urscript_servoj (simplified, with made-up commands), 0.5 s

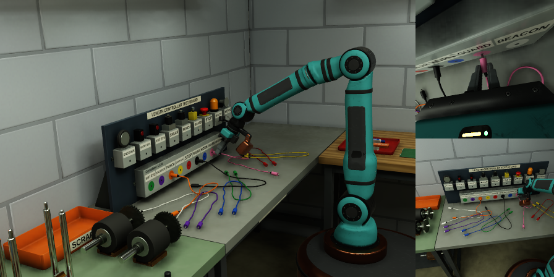R joints -10 -4 122 21 32 166, 669 155 64, 46 28 -84, 20 -96 -21, 13. Camera -695 1761 668, 64 -72 -25, -75 -65 -5
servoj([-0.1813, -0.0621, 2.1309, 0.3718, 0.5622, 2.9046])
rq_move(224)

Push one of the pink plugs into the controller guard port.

servoj([-0.1822, -0.0377, 2.1052, 0.3706, 0.5616, 2.9065])
rq_move(255)
